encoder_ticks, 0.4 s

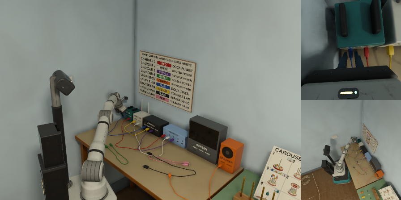R joints -59 61 33 -18 67 48, 539 661 45, 42 13 -90, 26 -96 -2, 22. Torso joints 282. Base. Camera -265 -1194 970, 46 81 -36, 87 -49 3
1382,2740,2425,1842,2809,2592,22,282,0,0,2048

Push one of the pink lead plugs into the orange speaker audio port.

1390,2581,2663,1848,2720,2543,32,282,0,0,2048
